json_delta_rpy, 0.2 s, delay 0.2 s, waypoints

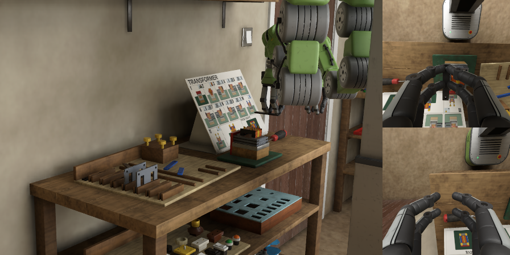R 328 -504 136, 0 0 -100, 0 100 0, 22, tips 19 -19 147, 18 19 146, -18 19 147, -18 -19 146. L 347 -181 179, -2 1 -100, 1 100 1, 1, tips 19 7 145, 18 -9 145, -18 -9 145, -18 10 146. Base. Camera -518 1488 536, 58 -79 -22, -80 -59 2

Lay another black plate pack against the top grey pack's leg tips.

{"right": {"position": {"x": 0.5, "y": 0.7, "z": 0.4}, "rotation": {"roll": 0.3, "pitch": 0.1, "yaw": 0.0}, "grip": 0.18, "index": {"index_x": 0.0, "index_y": 0.3, "index_z": -0.5}, "middle": {"middle_x": 0.0, "middle_y": -0.2, "middle_z": -0.5}, "ring": {"ring_x": 0.0, "ring_y": -0.7, "ring_z": -0.2}}, "left": {"position": {"x": -2.6, "y": -6.8, "z": -32.1}, "rotation": {"roll": -0.2, "pitch": -1.4, "yaw": -0.6}, "grip": 0.00, "thumb": {"thumb_x": 0.0, "thumb_y": -17.9, "thumb_z": -10.9}, "index": {"index_x": 0.0, "index_y": 28.1, "index_z": -17.0}, "middle": {"middle_x": 0.0, "middle_y": 27.1, "middle_z": -17.0}, "ring": {"ring_x": 0.0, "ring_y": -29.0, "ring_z": -18.0}}, "base": {"forward": 0.0, "left": -0.2, "turn_left": 0.0}}
